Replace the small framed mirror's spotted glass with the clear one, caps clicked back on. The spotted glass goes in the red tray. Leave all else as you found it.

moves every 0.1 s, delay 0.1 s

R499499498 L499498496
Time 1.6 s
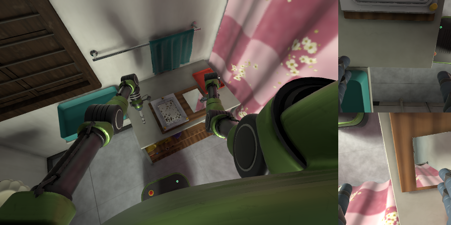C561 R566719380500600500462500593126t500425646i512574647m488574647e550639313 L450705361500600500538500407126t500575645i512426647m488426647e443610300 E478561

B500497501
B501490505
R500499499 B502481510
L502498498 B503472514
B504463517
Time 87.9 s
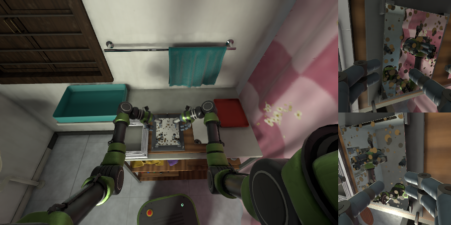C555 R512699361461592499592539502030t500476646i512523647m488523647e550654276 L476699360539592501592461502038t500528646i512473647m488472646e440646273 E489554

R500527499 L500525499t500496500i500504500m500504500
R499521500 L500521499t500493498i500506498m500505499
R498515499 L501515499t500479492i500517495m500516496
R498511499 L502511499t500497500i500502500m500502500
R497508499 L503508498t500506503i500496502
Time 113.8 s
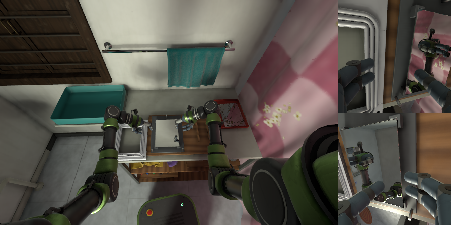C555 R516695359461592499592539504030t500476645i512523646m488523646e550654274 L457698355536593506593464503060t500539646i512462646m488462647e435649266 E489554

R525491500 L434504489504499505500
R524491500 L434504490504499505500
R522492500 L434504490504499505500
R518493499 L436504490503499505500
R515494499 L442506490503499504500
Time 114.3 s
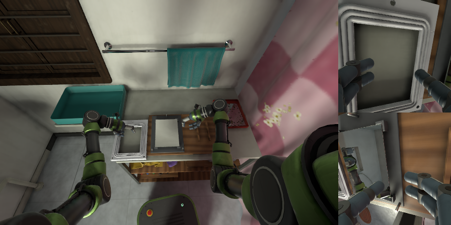C555 R527691360461592499592539504030t500476645i512523646m488523646e553653276 L427700351530595512595470503061t500540646i512461646m488462647e426649263 E489554

R512495499 L457511492
R509496500 L474516495501500502500
R506497499 L488513497
hold
L499502499
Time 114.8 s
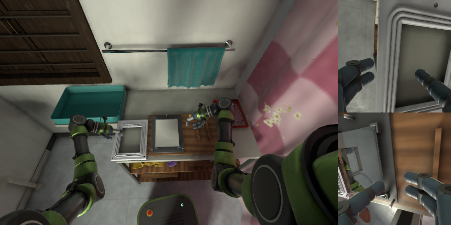C555 R531690360461592499592539504030t500476645i512523646m488523646e554653277 L413705349527595515596473502061t500540646i512461646m488462647e422648264 E489554

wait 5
L501499500
hold
hold
hold
L500509499t500497500i500503500m500502500
L500518499t500493499i500505500m500505499
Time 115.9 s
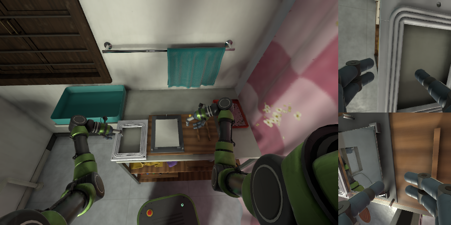C555 R531689360461592499592539504030t500476645i512523646m488523646e554653277 L413706349526595515596473502061t500540646i512461646m488462647e422648264 E489554

L500524499t500498500i500503500m500502500
L501523499t500491498i500507499m500507499
L501516499t500502500i500499500m500499500
Li500499500m500499500
hold
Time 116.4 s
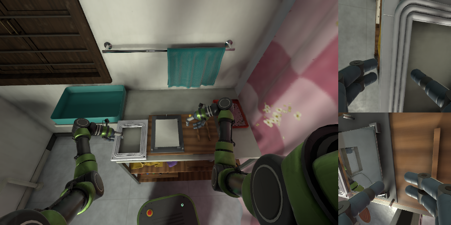C555 R531689360461592499592539504030t500476645i512523646m488523646e554653276 L413714349527595514596473502049t500533645i512467646m488467646e422647266 E489554

Lt500496500i500504500m500504500
Lt500495500
hold
Lt500496500i500504500m500505500
Lt500496500i500504500m500505500
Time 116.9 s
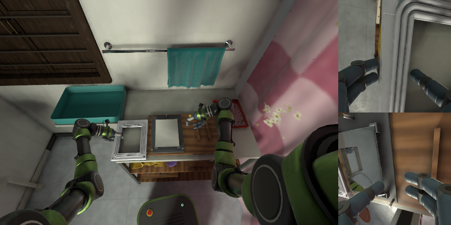C555 R531689360461592499592539504030t500476645i512523646m488523646e554653277 L413714349526595515596473502047t500532645i512468646m488468646e422647266 E489554

Lt500496500i500504500
Lt500496500i500504500m500499500
Lt500501500i500501500m500499500
Lt500491498i500506499m500508499
Lt500481494i500514496m500516496
Lt500473490i500521494m500521494
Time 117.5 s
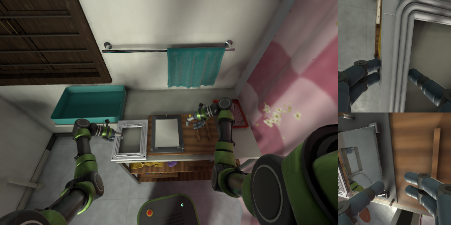C555 R531689360461592499592539504030t500476645i512523646m488523646e554653277 L413714349526595515596473502038t500528645i512472646m488472646e422647266 E489554

Lt500475490
Lt500475490i500521494m500521494
hold
hold
L500491497
L501483494
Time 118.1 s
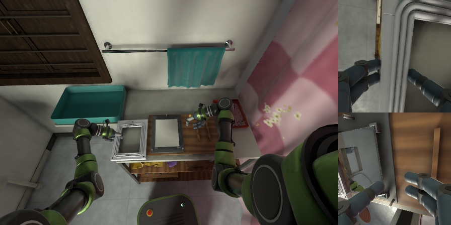C555 R531689360461592499592539504030t500476645i512523646m488523646e554653277 L413714349526596515596474503036t500526644i512473646m488473646e422647266 E489554

L504476492
L508471491
L512466493
L518464497
L530471503
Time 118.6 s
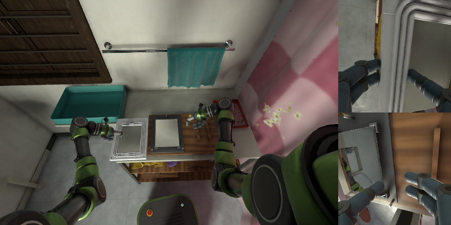C555 R531689360461592499592539504030t500476645i512523646m488523646e554653277 L417702346526596515596474503036t500526644i512473646m488472646e425650261 E489554

L544481508
L555490511
L561495514
L564498514
L565499514501500499500
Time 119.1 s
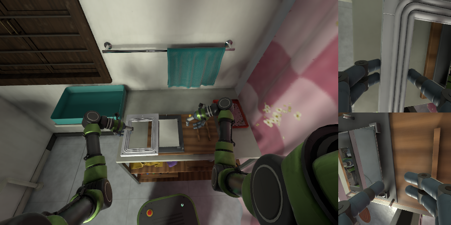C555 R531689360461592499592539504030t500476645i512523646m488523646e554653277 L438698351525596514597474503036t500526644i512473646m488472646e432651260 E489554

L565499514
L564499515
L562499515
L557500513
L544504509
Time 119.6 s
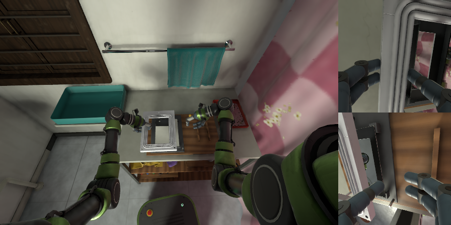C555 R531689360461592499592539504030t500476645i512523646m488523646e554653276 L464698358525596515597474502036t500526644i512473646m488473646e439650263 E489554

L529508506
L515507503
R499499499
hold
hold
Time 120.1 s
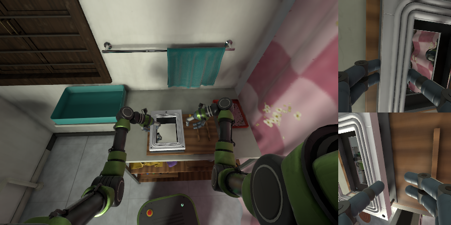C555 R531689360461592499592539504030t500476645i512523646m488523646e554653276 L472701360526596515596474502036t500526644i512473646m488473646e441650264 E489554

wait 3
L499499498500500499500
hold
L499499498
hold
hold
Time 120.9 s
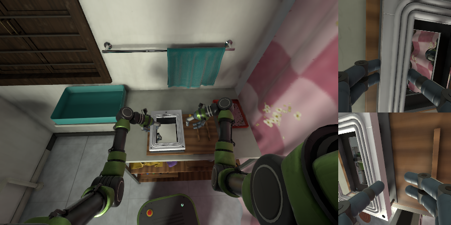C555 R531689360461592499592539504030t500476645i512523646m488523646e554653277 L471701360526595515596473502036t500526644i512473646m488472646e441650264 E489554

L499503499500500501500t500476491i500522493m500522493
L500507500500500503500
L500511500500500503500
L500512500
L500511499
L500509499
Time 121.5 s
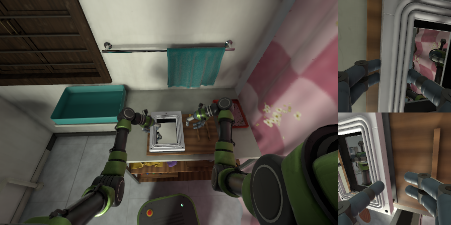C555 R531689360461592499592539504030t500476645i512523646m488523646e554653276 L471704360523596515597476502036t500526644i512473646m488473646e441650265 E489554

L500505499
hold
hold
hold
L500500499t500479493i500519494m500520494
L501500499t500482494i500516495m500517495
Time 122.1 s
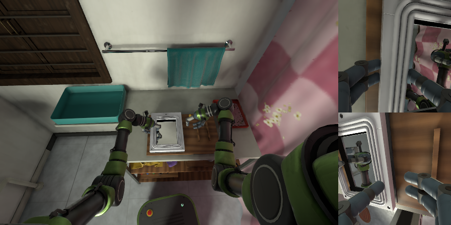C555 R531689360461592499592539504030t500476645i512523646m488523646e554653277 L471707360523596515597477502036t500526644i512473646m488473646e441649265 E489554

L501500500t500485496i500514496m500515496
L500500501t500487497i500513497m500514497
L498500501t500488497i500512497m500512497
L497499500t500488497i500511497
L496499498t500488497i500510497m500510497
